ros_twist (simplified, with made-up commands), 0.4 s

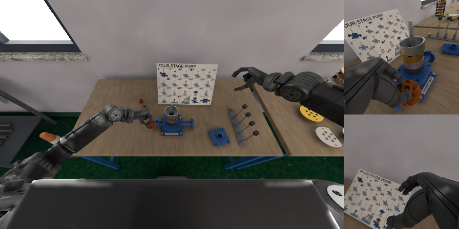R 515 -281 1190, 30 50 -81, 94 0 34, 53, tips 13 6 104, 20 72 105, 6 72 105, -8 34 56, -18 33 50. L 433 126 967, -26 -43 -87, -86 51 1, 7, tips 13 -25 104, 14 -52 105, 6 -38 53, -8 -36 47, -18 -35 43. Base. Head 0 57. Camera 123 -1 1538, 54 0 -84, 0 -100 0

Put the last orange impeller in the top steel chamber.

right_twist: {linear: {x: 0.000, y: -0.001, z: 0.000}, angular: {x: 0.00, y: 0.00, z: 0.00}}
right_gripper: {position: 0.054}
right_thumb: {thumb_x: 0.000, thumb_y: 0.000, thumb_z: 0.000}
right_index: {index_x: 0.000, index_y: 0.000, index_z: 0.000}
right_middle: {middle_x: 0.000, middle_y: 0.000, middle_z: 0.000}
right_ring: {ring_x: 0.000, ring_y: 0.000, ring_z: 0.000}
right_little: {little_x: 0.000, little_y: 0.000, little_z: 0.000}
left_twist: {linear: {x: 0.097, y: -0.107, z: 0.165}, angular: {x: 0.01, y: -0.01, z: 0.36}}
left_gripper: {position: 0.000}
left_thumb: {thumb_x: 0.000, thumb_y: 0.000, thumb_z: 0.000}
left_index: {index_x: 0.000, index_y: 0.000, index_z: 0.000}
left_middle: {middle_x: 0.000, middle_y: 0.000, middle_z: 0.000}
left_ring: {ring_x: 0.000, ring_y: 0.000, ring_z: 0.000}
left_little: {little_x: 0.000, little_y: 0.000, little_z: 0.000}
cmd_vel: {linear: {x: 0.000, y: 0.000}, angular: {z: 0.000}}
head: {pan: 0.00, tilt: 0.00}
